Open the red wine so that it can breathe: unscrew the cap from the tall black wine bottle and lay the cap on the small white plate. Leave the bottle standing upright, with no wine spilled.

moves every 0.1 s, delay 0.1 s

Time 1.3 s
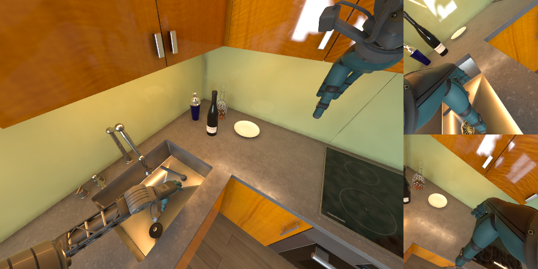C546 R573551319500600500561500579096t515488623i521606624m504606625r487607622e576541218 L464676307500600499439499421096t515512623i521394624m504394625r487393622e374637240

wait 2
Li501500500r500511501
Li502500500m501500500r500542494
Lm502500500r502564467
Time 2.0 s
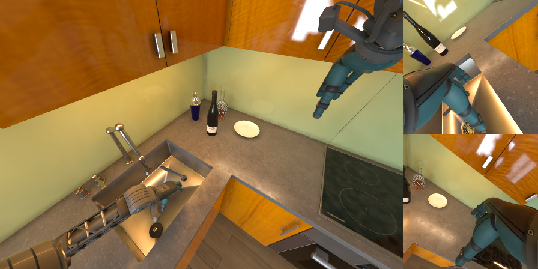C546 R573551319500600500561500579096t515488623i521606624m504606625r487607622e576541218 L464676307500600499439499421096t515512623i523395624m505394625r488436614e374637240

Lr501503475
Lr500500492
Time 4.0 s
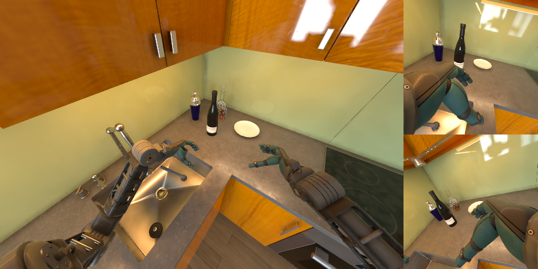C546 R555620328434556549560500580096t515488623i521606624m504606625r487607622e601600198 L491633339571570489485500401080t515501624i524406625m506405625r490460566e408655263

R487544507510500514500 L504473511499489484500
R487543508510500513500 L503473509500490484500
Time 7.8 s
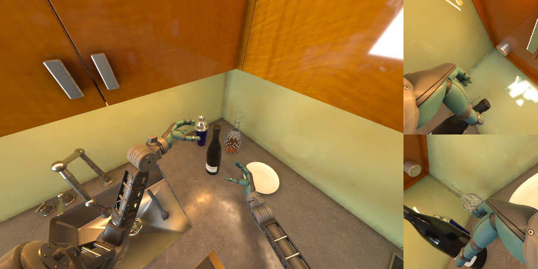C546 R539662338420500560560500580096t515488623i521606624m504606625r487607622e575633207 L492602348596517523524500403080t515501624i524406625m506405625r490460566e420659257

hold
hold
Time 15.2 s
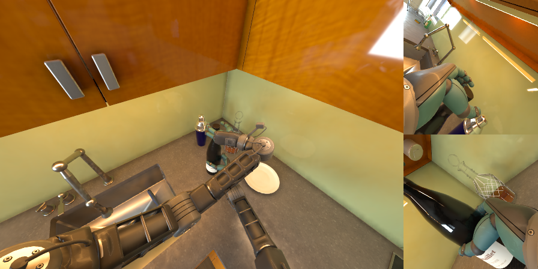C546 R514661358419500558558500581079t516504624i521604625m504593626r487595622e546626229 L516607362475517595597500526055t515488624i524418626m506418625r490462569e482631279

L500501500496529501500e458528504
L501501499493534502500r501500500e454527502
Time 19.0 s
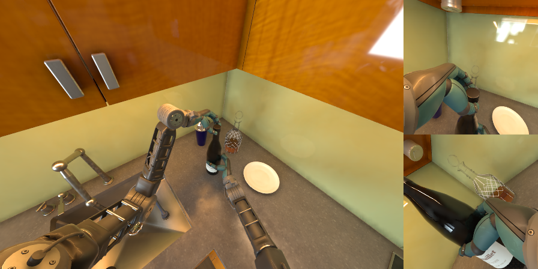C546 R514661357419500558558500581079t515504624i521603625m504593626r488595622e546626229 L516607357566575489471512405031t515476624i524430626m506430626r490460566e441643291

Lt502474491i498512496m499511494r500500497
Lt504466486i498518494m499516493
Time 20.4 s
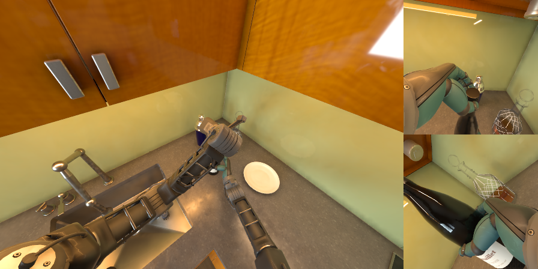C546 R514661357419500558558499581079t515504624i521603625m504593626r488595622e547626229 L516607356533575558579511440028t515474624i524431625m506432625r490457556e457639290

L504498498500462500500i498511497e571482459
L504498499500467501500t502477493i498512497m500510496e560475464
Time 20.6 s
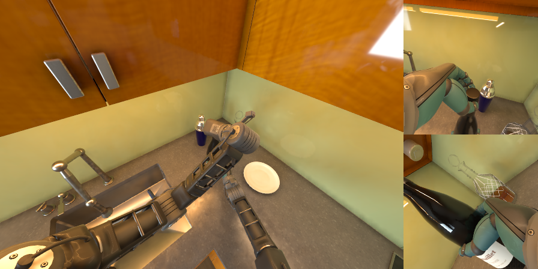C546 R514661357419500558558499581079t515504624i521603625m504593626r488595622e547626229 L516607356516575565593511464028t515474624i524431625m506432625r490457556e471636284

L503498500500474501500t502480494i499510497m500509497e543473475
L502498500501485501500t501491498i500504499m500504499e524482486
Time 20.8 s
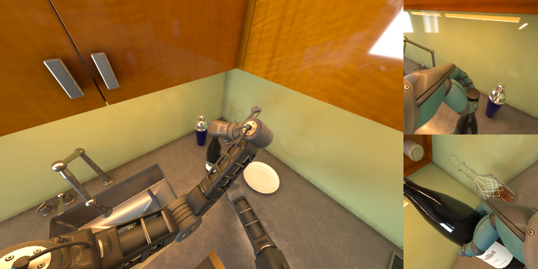C546 R514661357419500558558499581079t515504624i521603625m504593626r488595622e547626229 L517607356500575566598511487028t515474624i523431625m506432625r490457556e484631276

Lt500501500i500499500m500499500
Lt500503500i500497500m500497500
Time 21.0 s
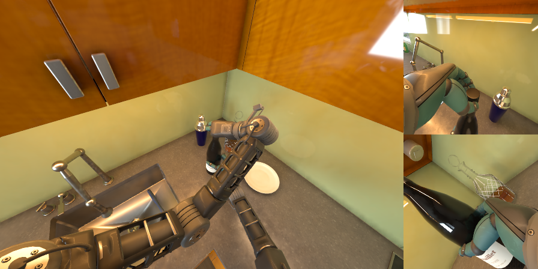C546 R514661357419500558558499581079t515504624i521603625m504593626r488595622e546626229 L517607355494575566599512495029t515475624i524430625m506432625r490457556e490627273

L499499500500500500500t500503500i500496500m500496500
hold
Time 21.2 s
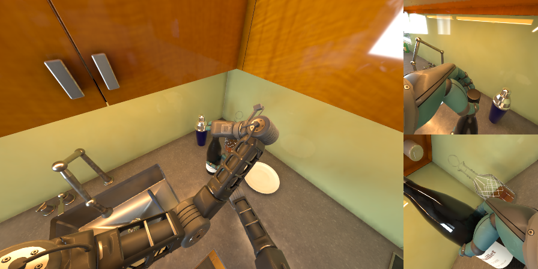C546 R514661357419500558558499581079t515504624i521604625m504593626r487595622e547626229 L517607355494575566599512495033t515477624i524429625m506430625r490457556e491626273

Li500499500
hold
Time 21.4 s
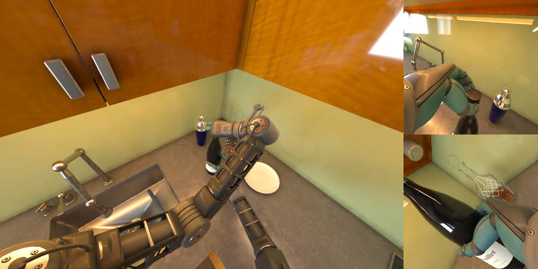C546 R514661357419500558558499581079t515504624i521604625m504593626r487595622e546626229 L517607355494575566599512496036t515478624i524426625m506428625r490457556e491626273

Lt500504500i500498500m500497500r500500501
L499500501500506500500t500506500i500495500m500494500r500501505e492508503
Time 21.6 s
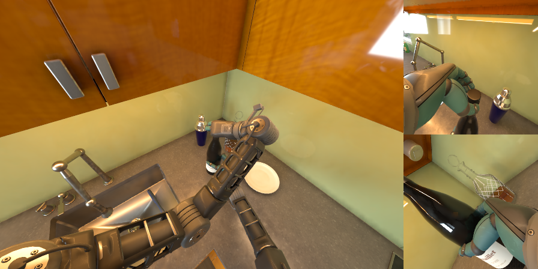C546 R514661357419500558558499581079t515504624i521604625m504593626r487595622e547626229 L517607355494575566599512495037t515479624i524427625m506427625r490457556e491626273

L497500501500515500500e480518507
L495500501500525500500r500501505e465527514
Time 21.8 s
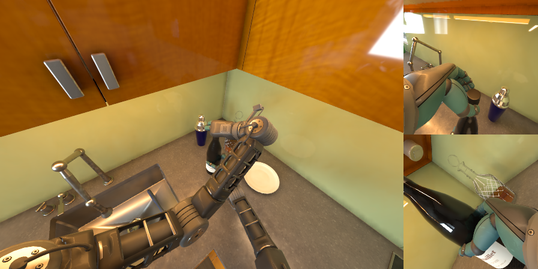C546 R514661357419500558558499581079t515504624i521604625m504593626r487595622e547626229 L517607356498575566599512489044t515482624i524423625m506424625r490458558e489628273

L495500501500534500500r500501505e450529522
L496501502500538501500r500501505e444526524
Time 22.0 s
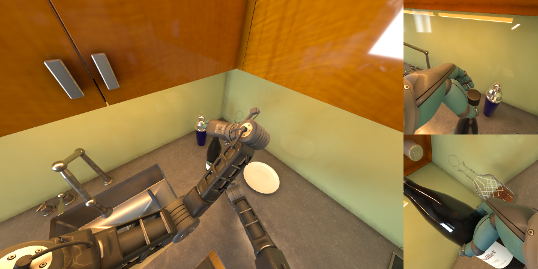C546 R514661357419500558558499581079t515504624i521604625m504593626r487595622e547626229 L516607356513575565594511469047t515484624i524422625m506422625r490458561e482633276

L496501502500539501500r500501504e449522516
L497500502500540500500e455518508
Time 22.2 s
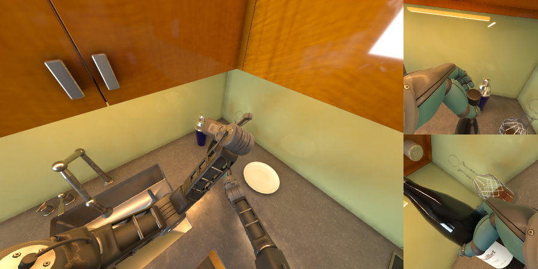C546 R515661357419500558558499581079t515504624i521604625m504593626r487595622e547626229 L516607356530575559581512443048t515484624i524422625m506422625r490459565e470639281

Ri500484504r499494501 L496499503500539500500e449511514
L496500505500539500500e450506516
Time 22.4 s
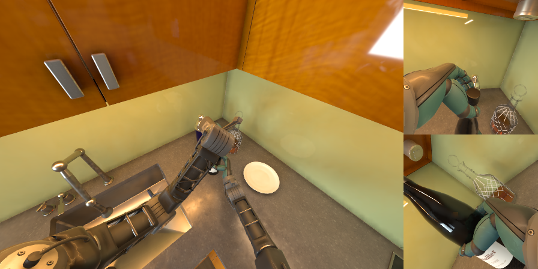C546 R514661357419500558558500581079t515504624i521604625m504593626r487595622e547626229 L516607356546575548561512422048t515485624i524422625m506422625r490460566e460643283

L497500505499539500500e460504510
L498500505499539500500e470501507
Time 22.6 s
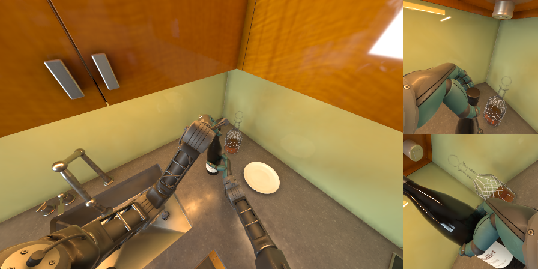C546 R514661357419500558558499581079t515505624i521603625m504594626r487595622e547626229 L516607356557575532536512407048t515485624i524422625m506422625r490460566e449644287

Rr500495500 L498499506500539500500t500497500i500503500m500504500
L498499506500533499500t501493500m500503500
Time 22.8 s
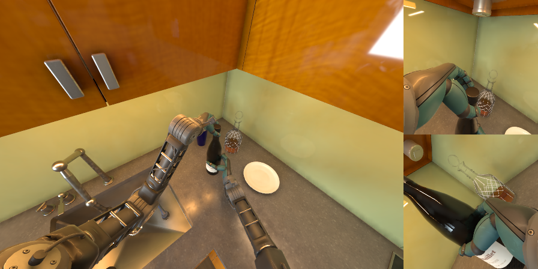C546 R514661357419500558558499581079t515505624i521603625m504594626r487595622e546626229 L516607356564576514507512401048t515484624i524422625m506422625r490460566e443645289

L498499505499524499500t500498500i500502500
L499499503499514499500t501491499i500504500m500504499r500500499
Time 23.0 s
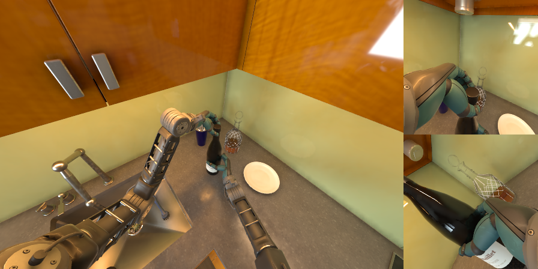C546 R514661357419500558558499581079t515505624i521603625m504594626r487595622e547626229 L516607356566575499485512402041t515481624i524424625m506424625r490460566e439643291

L499499502500505499500t500501500i500501500m500501500r501500500
hold
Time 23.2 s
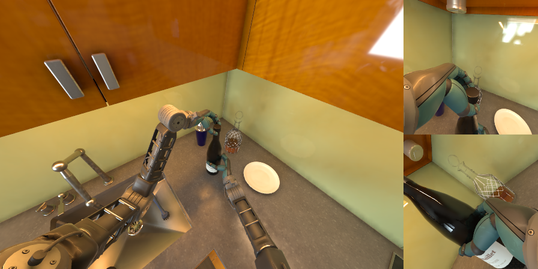C546 R514661357419500558558499581079t515505624i521603625m504594626r487595622e547626229 L516607356566575493477512403037t515478624i524426625m506426625r490460566e438642292

L500500501r500500501
hold
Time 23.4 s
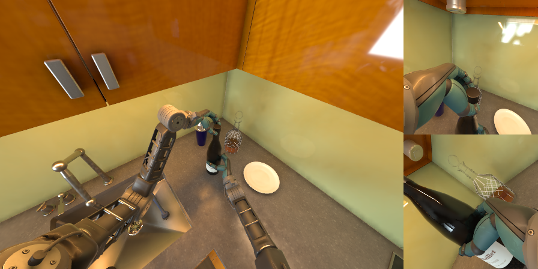C546 R514661357419500558558499581079t515505624i521603625m504594626r487595622e547626229 L516607356566575493477512403039t515480624i524425625m506426625r491460566e437642292

hold
Lt500495500i500505500m500505500
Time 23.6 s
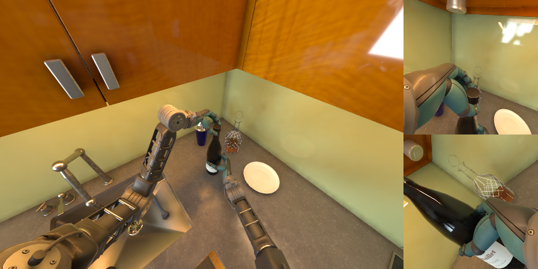C546 R514661357419500558558499581079t515505624i521603625m504594626r487595622e547626229 L516607356566575493477512403040t515481624i524425625m506426625r490460566e438642292

hold
Li500505500m500505500
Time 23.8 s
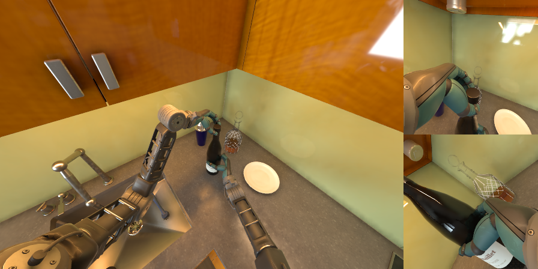C546 R514661357419500558558499581079t515505624i521603625m504594626r487595622e547626229 L516607356566575493477512403036t515479624i524428625m506428625r490460566e438642292

Lt500496500i500501500m500505500
Li500499500m501500500
